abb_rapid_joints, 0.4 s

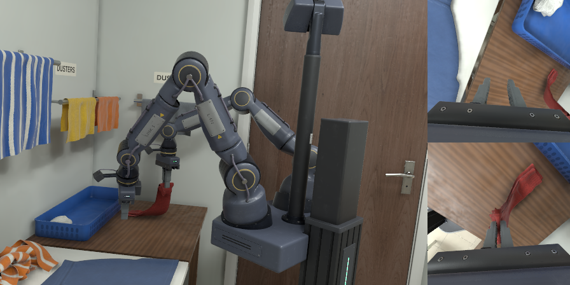R joints -34 63 -3 65 -16 64 -41, 525 89 150, 0 0 -100, 99 -14 0, 6. L joints 52 15 11 118 8 27 7, 366 397 135, 32 -19 -93, 79 -48 38, 33. Torso joints 538. Base. Camera -678 1130 552, 67 -73 -13, -73 -68 8
T_ROB_R: MoveAbsJ [-34.3,63.1,-3.4,64.7,-15.6,63.9,-41.0], vmax, fine, tool0;
T_ROB_R: g_MoveTo 6.2;
T_ROB_L: MoveAbsJ [52.0,15.1,11.1,118.5,8.0,27.3,7.1], vmax, fine, tool0;
T_ROB_L: g_MoveTo 33.3;
Set_torso [538.4];
Set_base [0.0,0.0,0.0];

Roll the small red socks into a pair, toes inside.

T_ROB_R: MoveAbsJ [-38.6,65.2,-4.3,52.3,-11.0,75.2,-27.9], vmax, fine, tool0;
T_ROB_R: g_MoveTo 6.4;
Set_base [0.1,0.0,0.0];
